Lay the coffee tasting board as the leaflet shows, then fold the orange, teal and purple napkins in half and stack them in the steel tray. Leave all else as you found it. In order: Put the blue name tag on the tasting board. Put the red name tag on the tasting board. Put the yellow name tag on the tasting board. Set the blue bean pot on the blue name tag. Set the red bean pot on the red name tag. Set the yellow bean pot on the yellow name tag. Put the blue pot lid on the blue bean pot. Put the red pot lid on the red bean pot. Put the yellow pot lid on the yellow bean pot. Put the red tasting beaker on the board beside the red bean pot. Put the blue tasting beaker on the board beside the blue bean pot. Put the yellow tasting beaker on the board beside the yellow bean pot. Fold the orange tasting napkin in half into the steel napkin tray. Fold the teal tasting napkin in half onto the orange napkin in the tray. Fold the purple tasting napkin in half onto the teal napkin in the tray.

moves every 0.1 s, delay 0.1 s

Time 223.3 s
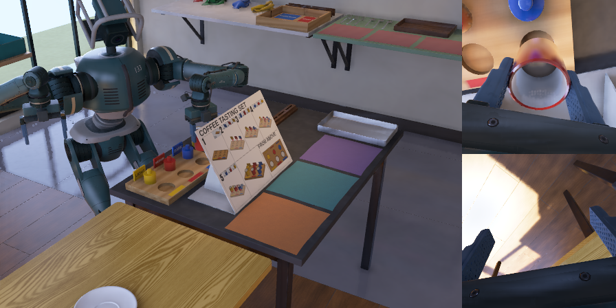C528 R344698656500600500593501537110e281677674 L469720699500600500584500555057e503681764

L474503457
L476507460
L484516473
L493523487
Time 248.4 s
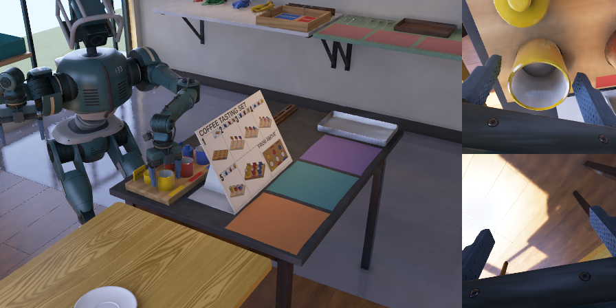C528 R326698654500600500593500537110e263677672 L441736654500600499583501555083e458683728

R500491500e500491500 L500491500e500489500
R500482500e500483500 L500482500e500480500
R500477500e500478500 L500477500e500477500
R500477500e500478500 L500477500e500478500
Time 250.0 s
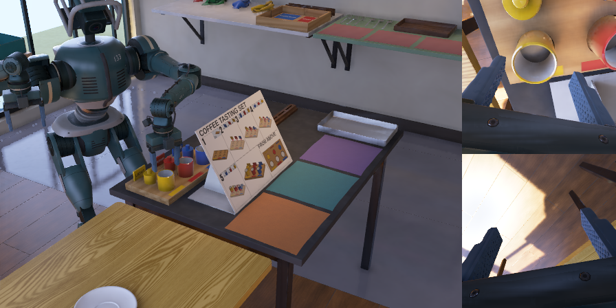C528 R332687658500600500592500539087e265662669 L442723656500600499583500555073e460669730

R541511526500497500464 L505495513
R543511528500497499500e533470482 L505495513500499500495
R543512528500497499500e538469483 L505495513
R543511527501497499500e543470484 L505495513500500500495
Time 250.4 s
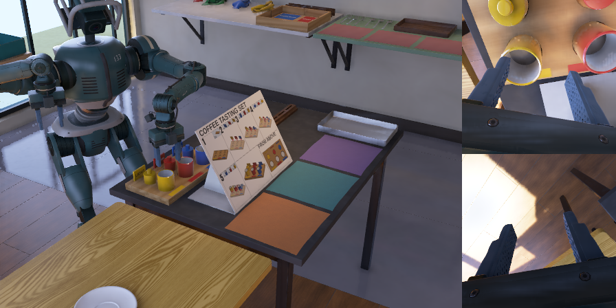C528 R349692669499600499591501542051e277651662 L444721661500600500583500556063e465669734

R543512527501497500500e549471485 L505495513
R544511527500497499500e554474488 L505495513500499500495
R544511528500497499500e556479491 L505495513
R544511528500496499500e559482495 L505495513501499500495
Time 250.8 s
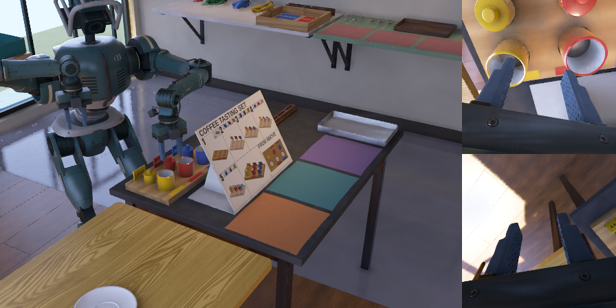C528 R367697680499600500588501547042e298638656 L446719667500600499583500557053e470668738

R544512527500496499500e560486498 L504495513
R544512527500497499500e560489502 L504494513500499500495
R544511527500497499500e558493506 L505495513
R544511527500497499500e557497510 L505495513
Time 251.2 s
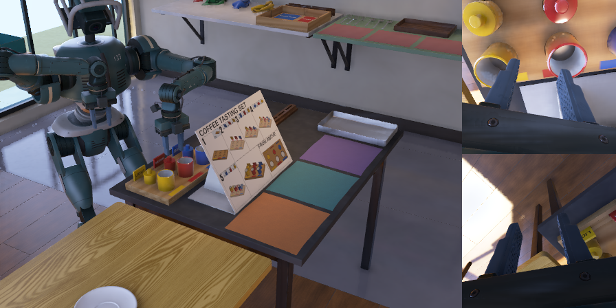C528 R385701692499600500586501551042e323631655 L448717672500600500582500558043e474667743

R544511527500497499500e555500513 L505495513
R544512527500497499500e553502516 L505495513501499500500
R544511527500497499500e551505519 L505495513
R544511526500497499500e548507521 L505495513500499500500
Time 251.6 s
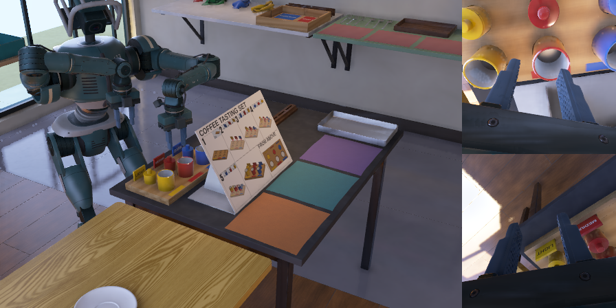C528 R404706704499600500584501555042e347631661 L450715678500600500581500558043e477666748

R542510525500497499500e543509522 L504495513
R536509522500497499500e535508521 L503496511
R529507518500497499500 L503496508
R521505512 L502497505
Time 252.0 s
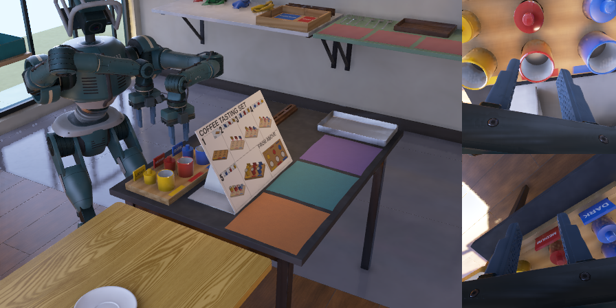C528 R421711715499600500581501558042e366634670 L452713683500600500581500559043e480665753

R514503508 L502499504501499500500
R507502504
L500500501500500500500
hold
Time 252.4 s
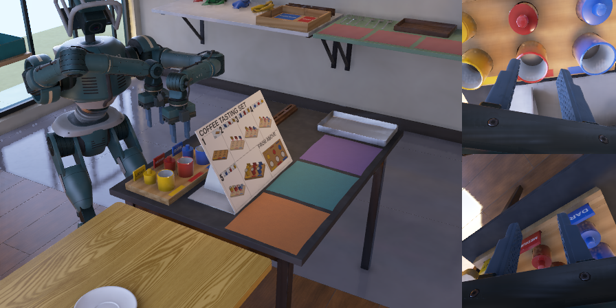C528 R427712719500600500580500560042e372637674 L452712685500600500580499560043e481665754

hold
hold
B499501500
B498503500
B497506499
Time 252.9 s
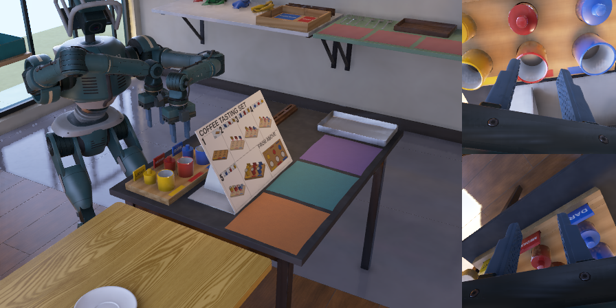C528 R427712719500600500580500560042e372637674 L452712685500600500581500559043e481665755

B495508499
B493511498
B492513498
B491515498
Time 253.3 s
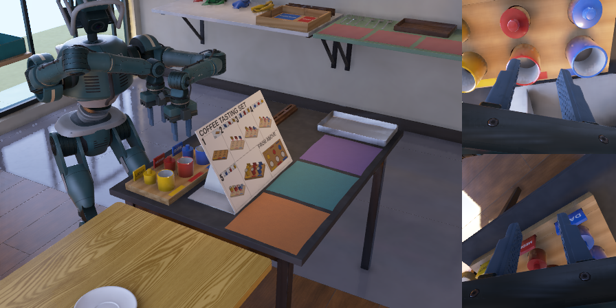C528 R429712723500600500581500559042e373636678 L454712689500600500581499559043e482665758

B490517498
B488519497
B487521497
B486523497
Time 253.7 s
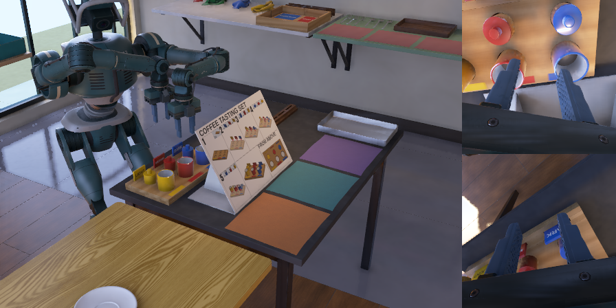C528 R432712731500600500581500559042e375636686 L456712697500600500581500558043e486665764

B485525497
B483527496
B482529496
B481531496
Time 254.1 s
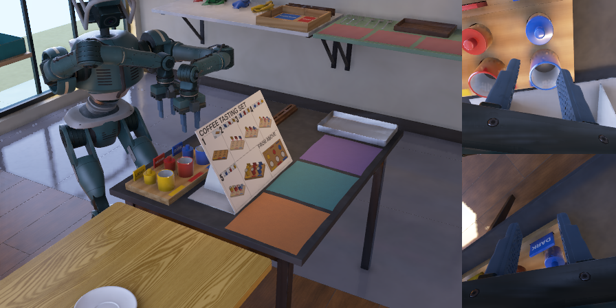C528 R436712742500600500582500558042e379636697 L461712708500600500582500558043e490665775

B481532495
B480533495
B479535495
B478536495
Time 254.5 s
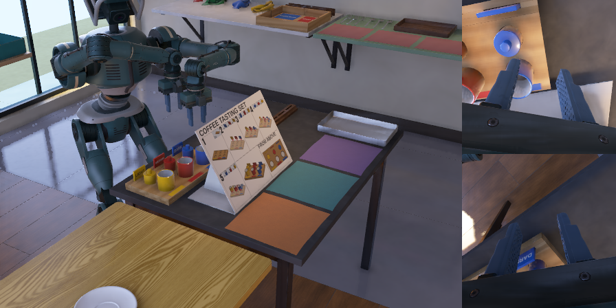C528 R442712756500600500582500557042e384636711 L466712721500600500583499556043e496665788

B477537495
B477538495
B476539495
B476540494
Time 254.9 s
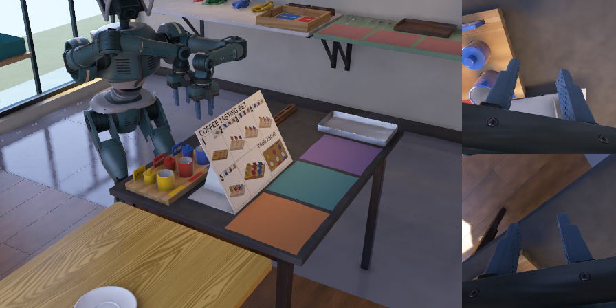C528 R448712770500600500583500556042e390636728 L471712735500600500583500555043e504665803

B475540494
B475541494
B475541494
B475541494
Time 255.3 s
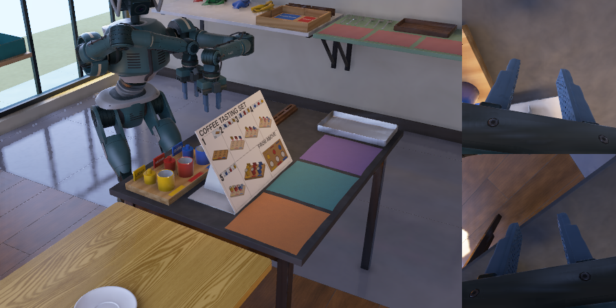C528 R456712790500600500584500554042e397636747 L479712754500600500584500554043e512665819

B475541495
B475541495
B475541494
B476540494
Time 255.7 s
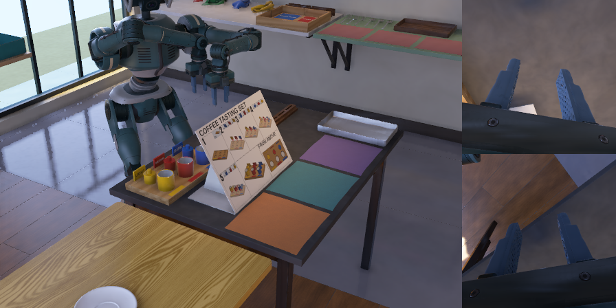C528 R465712807500600500585500553042e405636765 L487712771500600500585500552043e520665836

B476540494
B476540495
B476539495
B477537495
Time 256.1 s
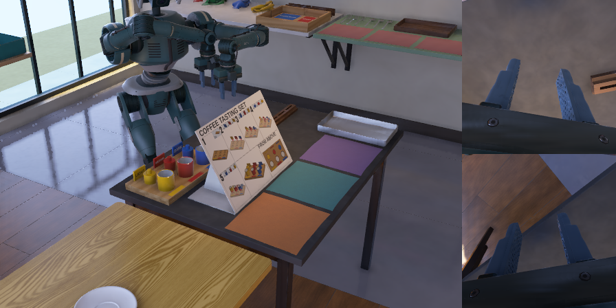C528 R473712824500600500586500551042e412636783 L495712788500600500586500551043e529665852

B478536495
B479535495
B479534495
B480533495
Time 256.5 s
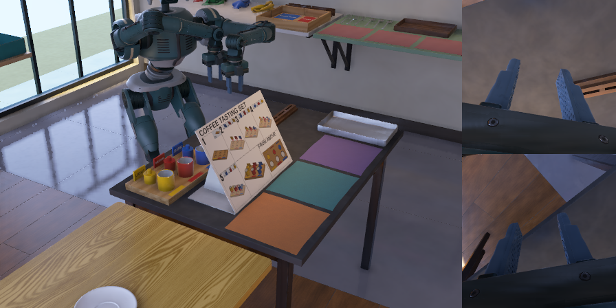C528 R481712839500600500587500550042e420636799 L502712802500600500587500549043e538665866

B481532495
B482530496
B483528496
B484526497
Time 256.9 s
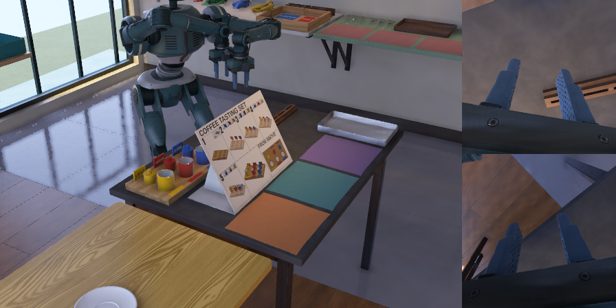C528 R488712852500600500587500549042e426636813 L508712815500600500588500548043e545665878

B485524497
B486522497
B487520497
B489518497
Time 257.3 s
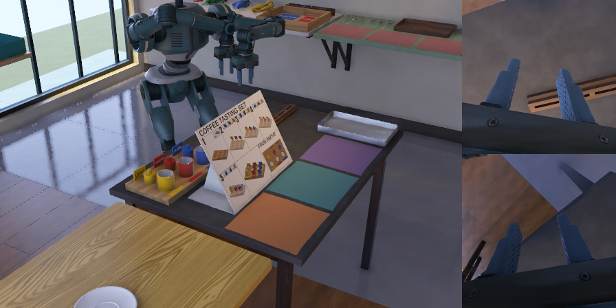C528 R493712862500600500588500548042e431636824 L513712825500600500588500547043e551665888

B490516497
B492514498
B493512499
B494509499
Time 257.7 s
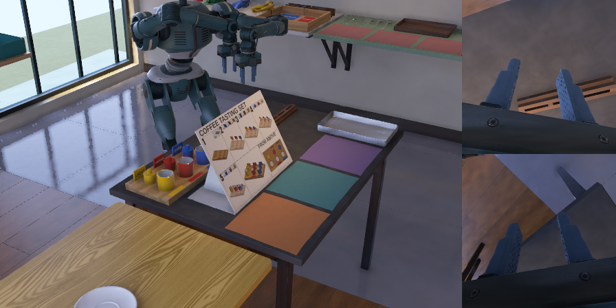C528 R496712868500600500588500547042e435636831 L516712831500600500588500547043e554665894

B495507499
B497505499
hold
hold
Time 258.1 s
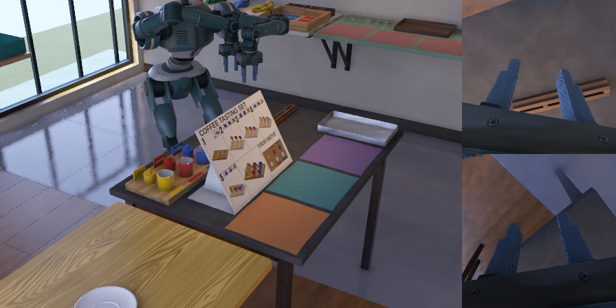C528 R498712871500600500588500547042e436636835 L518712833500600500588500547043e556665897

B500501499
B500503498
B499505496
B499507495
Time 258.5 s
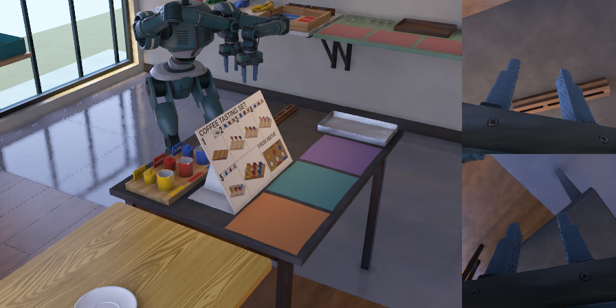C528 R498712871500600500588500547042e436636835 L518712833500600500589500546043e557665897

B499508494
B499510493
B499511492
B499513491
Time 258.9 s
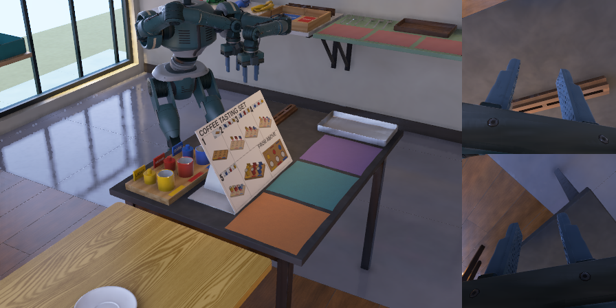C528 R500712871500600500589500545042e438636837 L519712834500600500589500545043e559665897

B499514490
B499516489
B499517488
B498518486
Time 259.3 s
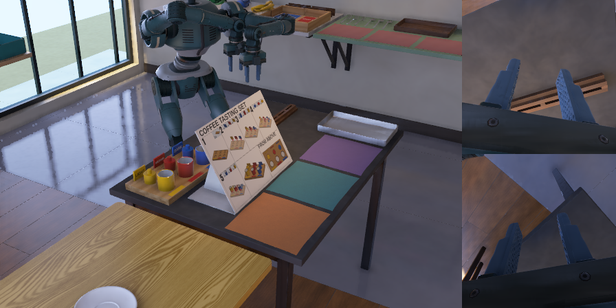C528 R504712873500600500591500542042e440636840 L522712835500600500591499542043e563665897

B498519485
B498521484
B498523484
B498524483
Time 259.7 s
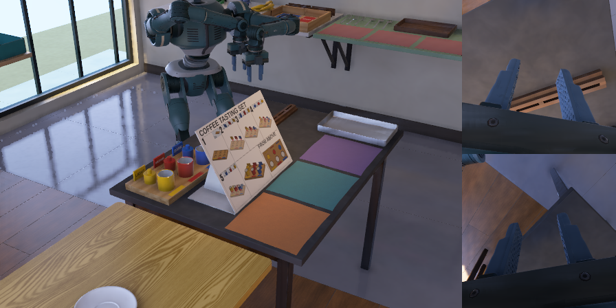C528 R508712875500600500592500539042e443636845 L524712836501600500592499538043e569665896

B498525482
B498526480
B498528480
B498529479
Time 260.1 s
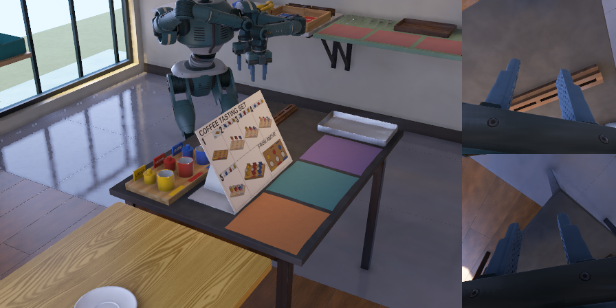C528 R514712877500600500594500533042e448636850 L528712837500600500595500532043e576665895

B498530478
B498531477
B497532477
B497533476
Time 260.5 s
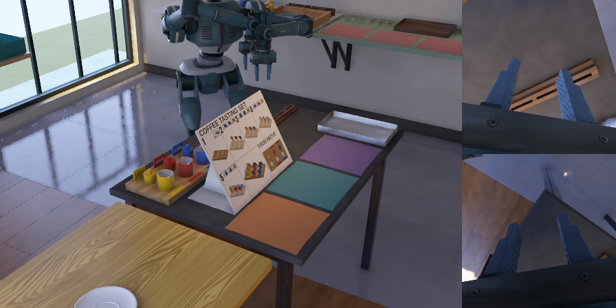C528 R521712878500600500596500527042e454636856 L533712838501600500596499527043e584665892

B497534475
B498535474
B498536474
B498536474
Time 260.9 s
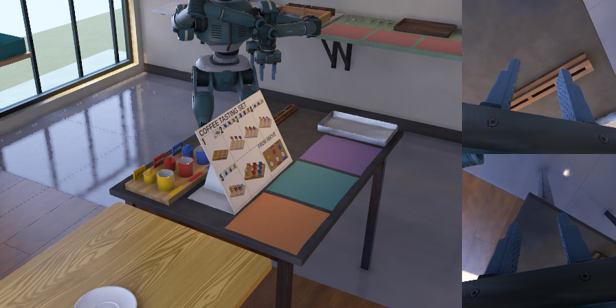C528 R531712880500600500598500519042e461636863 L539712839501600500598499519043e594665889

B497537473
B497538472
B497539471
B497539471
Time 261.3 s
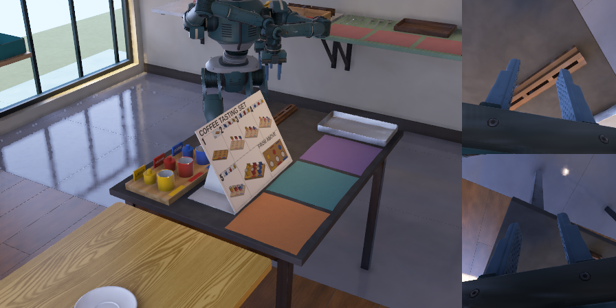C528 R540712881500600500599500511042e469636870 L545712839501600500599500511043e604665885

B497540471
B497540471
B497541470
B497541470
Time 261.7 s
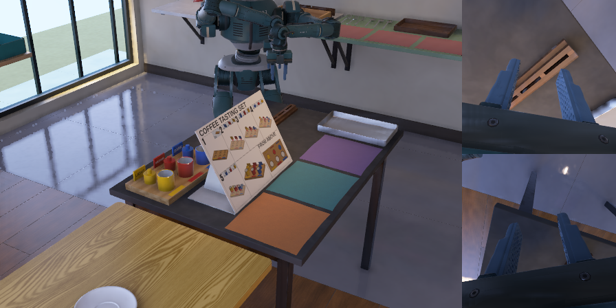C528 R551712881500600500600500502042e478636876 L552712839500600500600500502043e614665880

B497541470
B497541470
B497542469
B498542469
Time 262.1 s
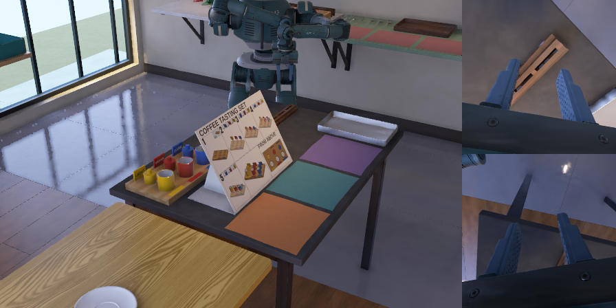C528 R561712881500600500600500493042e489636882 L558712838501600500600499493043e624665873

B498542469
B497542469
B497542469
B497542470
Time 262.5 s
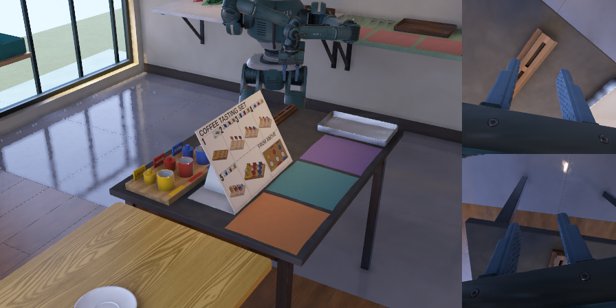C528 R572712879500600500599500484042e500636887 L565712837500600500599499484043e633665865

B497542470
B497542470
B497541470
B497541470
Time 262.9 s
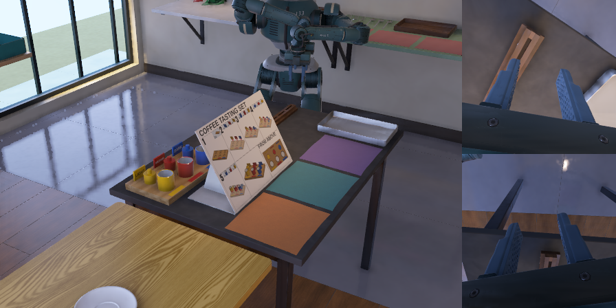C528 R581712876500600500597500476042e511636890 L571712835500600500597500476043e643665857

B497540470
B497540470
B497539471
B497539472
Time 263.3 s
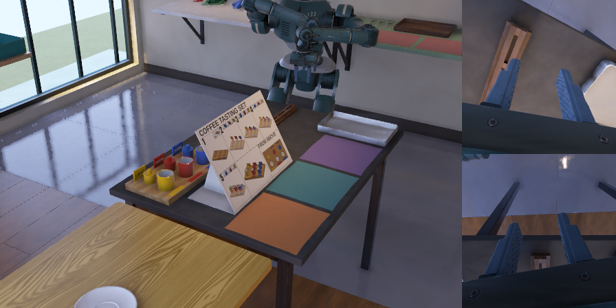C528 R592712872500600500594500467042e522636893 L578712832500600500594499466043e650665848

B497539472
B497538472
B498537473
B498536474
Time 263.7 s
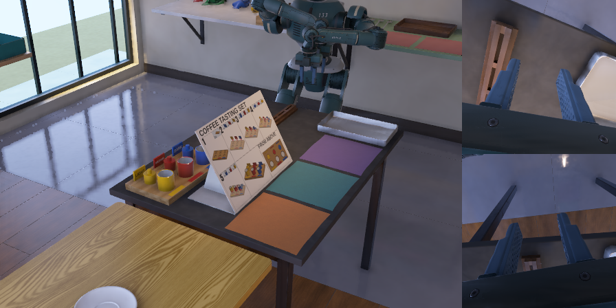C528 R601712868500600500591500459042e533636895 L583712830500600500591500458043e657665839

B498535474
B497534475
B497534475
B497533476
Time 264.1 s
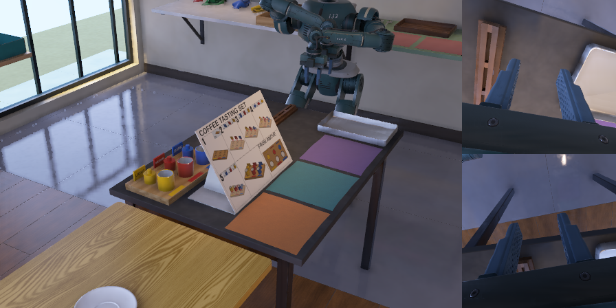C528 R607712864500600500588500453042e543636895 L587712827500600500588500452043e662665830

B498532477
B498530478
B498529478
B498528479
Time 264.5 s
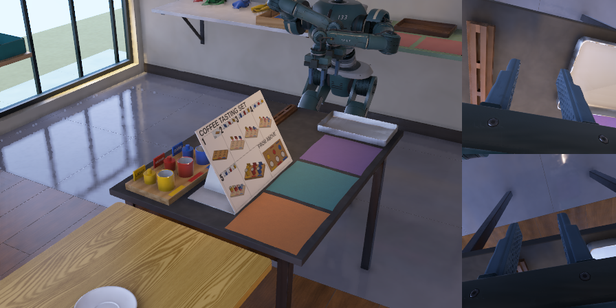C528 R615712859500600500584500446042e553636895 L592712823500600500584500446043e667665822

B498527480
B497526481
B497525482
B498523483
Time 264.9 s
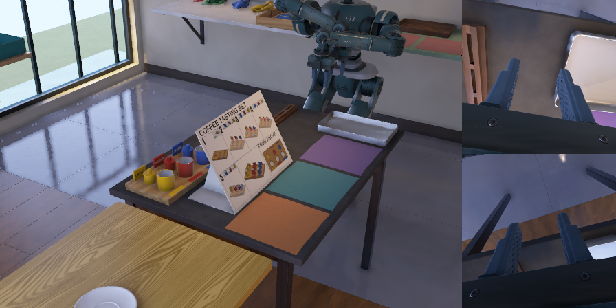C528 R620712855500600500581500441042e560636895 L596712821500600500581500441043e670665815

B499522484
B499521485
B498519486
B498517487
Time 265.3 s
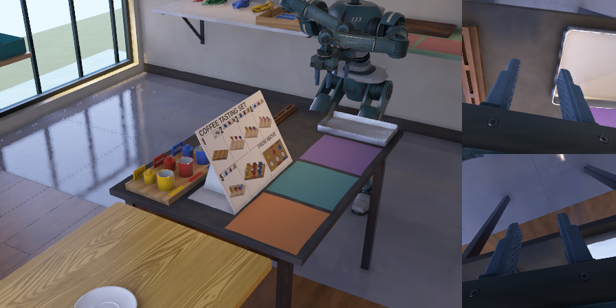C528 R625712851500600500578500437042e567636894 L598712818500600500578500437043e672665809

B498516488
B499515489
B499514491
B499512492
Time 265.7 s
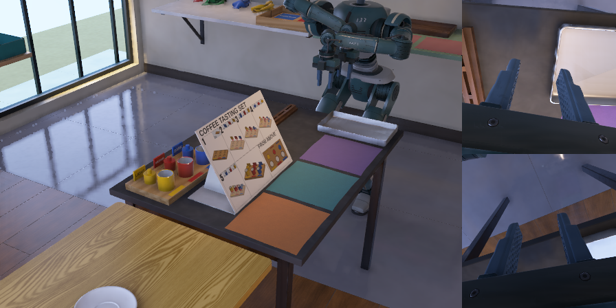C528 R628712849500600500576500435042e571636893 L600712817500600500575500434043e674665804

B499510492
B499509493
B499507495
B500506496
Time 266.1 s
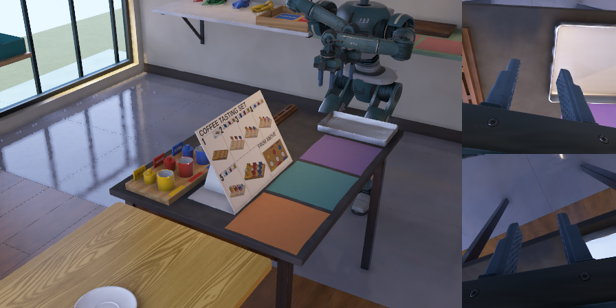C528 R629712847500600500574500433042e574636893 L601712815500600500574500433043e675665801

B500504497
B500503498
hold
B500501499
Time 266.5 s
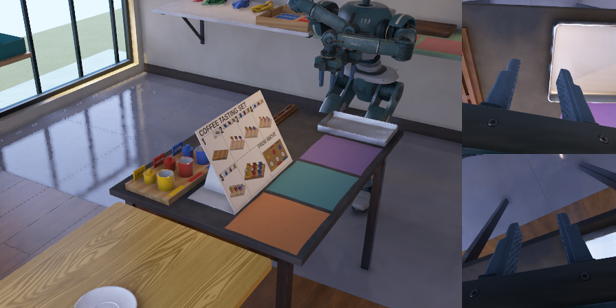C528 R630712846500600500574500433042e576636892 L602712815500600500574500432043e675665800

B499502498
B499504496
B498506495
B498508493
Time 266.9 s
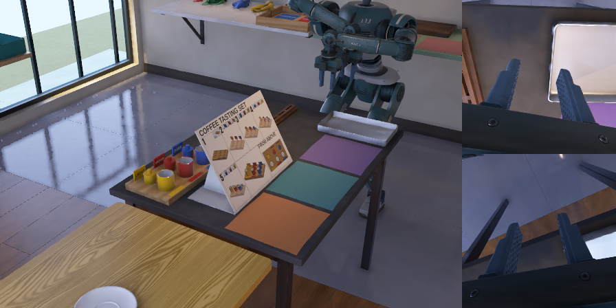C528 R631712846500600500573500432042e576636892 L602712815500600500573500432043e675665799

B497509492
B497511490
B496512489
B496514487
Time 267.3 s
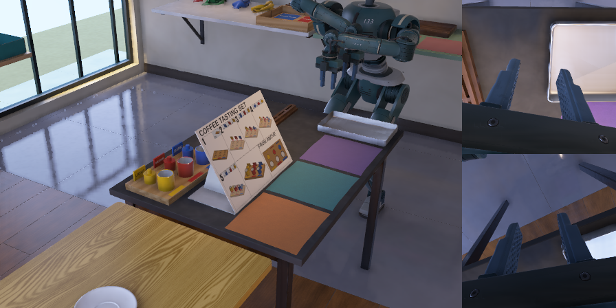C528 R632712845500600500572500430042e579636893 L603712815500600500572500430043e676665798

B496516486
B496518485
B495519483
B494520482
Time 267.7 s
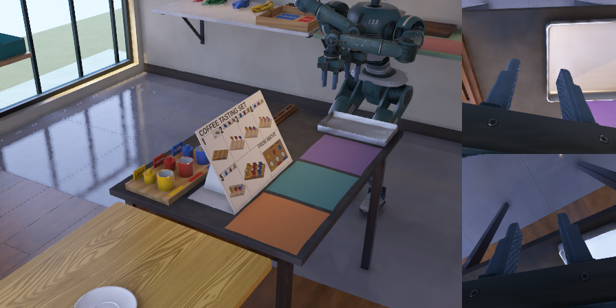C528 R636712843500600500568500427042e584636893 L605712814500600500568500427043e677665794

B494522480
B494523479
B493525478
B493526477
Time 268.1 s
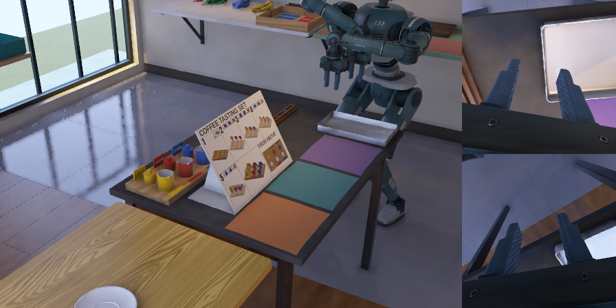C528 R640712840500600500564500423042e591636893 L607712813500600500564500423043e678665789

B493527475
B492529474
B492530473
B492531472
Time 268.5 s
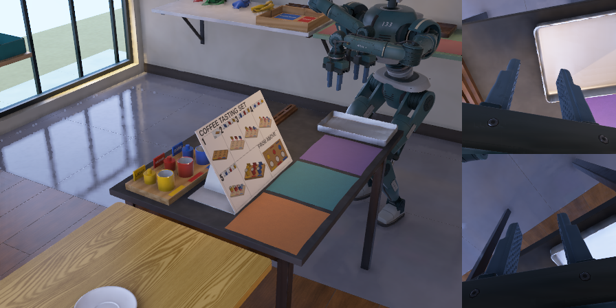C528 R644712837500600500559500419042e600636893 L610712812500600500558499419043e679665783

B492532472
B491534470
B491535469
B491535468
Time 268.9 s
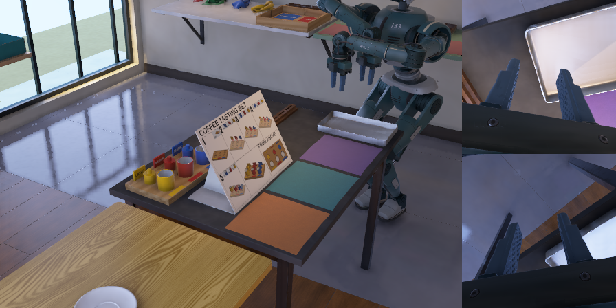C528 R649712832500600500552500414042e610636892 L613712810500600500551499414043e679665775

B491536468
B490537467
B490538466
B490539465
